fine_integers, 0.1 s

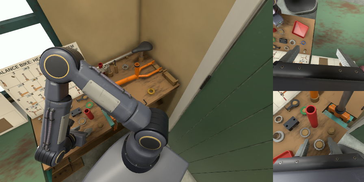R 353 -48 843, 29 -55 -79, -88 -47 0, 55. L 471 211 1081, 0 0 -100, 23 97 0, 110. Base. Camera 17 -54 1512, 34 -43 -83, -78 -62 0
35349,-4796,84327,23001,-13877,7976,5465,47130,21064,108076,3564,31163,-10,11000,0,0,0

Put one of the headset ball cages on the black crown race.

35415,-4885,83677,22996,-13896,7952,5465,47156,21071,108077,3567,31166,-12,11000,-3,13,0
